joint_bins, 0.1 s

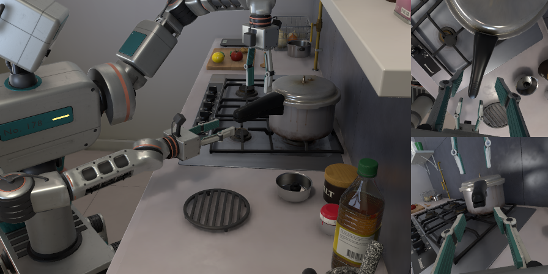R joints 93 -18 -87 71 -62 5 -41, 456 451 1044, -3 100 -2, 100 3 0, 60. L joints 12 133 4 81 -89 121 43, 460 599 1153, 0 0 -100, 100 -2 0, 69. Torso joints 185. Camera 1373 -286 1605, -72 53 -45, 60 80 -3

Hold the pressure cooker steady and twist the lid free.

128 128 128 128 128 128 128 107 131 122 128 135 125 124 135 123 128
